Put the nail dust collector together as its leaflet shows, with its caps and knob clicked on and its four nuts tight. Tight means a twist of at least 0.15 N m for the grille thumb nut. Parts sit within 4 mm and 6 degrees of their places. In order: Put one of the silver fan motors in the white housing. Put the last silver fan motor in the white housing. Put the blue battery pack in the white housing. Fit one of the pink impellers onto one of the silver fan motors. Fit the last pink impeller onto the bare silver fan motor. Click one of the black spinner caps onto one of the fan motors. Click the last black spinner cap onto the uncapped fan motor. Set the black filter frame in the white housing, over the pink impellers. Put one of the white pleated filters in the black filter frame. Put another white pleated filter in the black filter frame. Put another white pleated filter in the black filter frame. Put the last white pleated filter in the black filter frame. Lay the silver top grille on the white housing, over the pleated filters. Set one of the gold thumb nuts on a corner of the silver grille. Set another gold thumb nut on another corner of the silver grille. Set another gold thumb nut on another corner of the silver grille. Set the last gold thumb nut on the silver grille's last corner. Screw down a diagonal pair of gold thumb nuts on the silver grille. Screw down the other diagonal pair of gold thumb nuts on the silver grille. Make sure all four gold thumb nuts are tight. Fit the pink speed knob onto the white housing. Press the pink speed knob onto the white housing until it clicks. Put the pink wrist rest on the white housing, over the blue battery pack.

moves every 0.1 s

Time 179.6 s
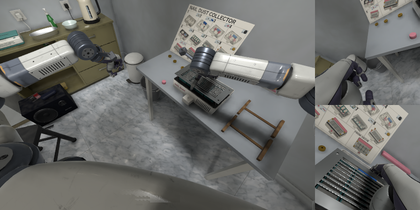C555 R558609364500600509575494566096t515479618i521616619m504614621r488615617l472607601e605552293 L451604374500600500463500407011t517471606i518434608m507457574r490460566l479460559e380561296 E514554

R500503500
R500503500
R500503500
hold
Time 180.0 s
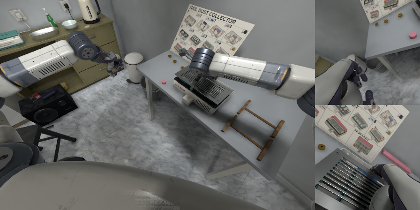C555 R558610364500600508575494566096t515479618i521616619m504614621r488615617l472607601e605553293 L451604374500600500463500407011t517471606i518434608m507457574r490460566l479460559e380561296 E514554

hold
hold
R500500499
R500501499t498504501i500494502r500497501
R500505499
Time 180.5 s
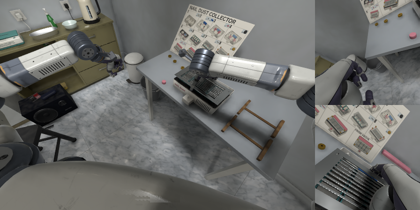C555 R558610364500600508575494566096t515479618i521616619m504614621r488615617l472607601e605553293 L451604374500600500463500407011t517471606i518434608m507457574r490460566l479460559e380561296 E514554

R500508500
R499507500
hold
R500501500
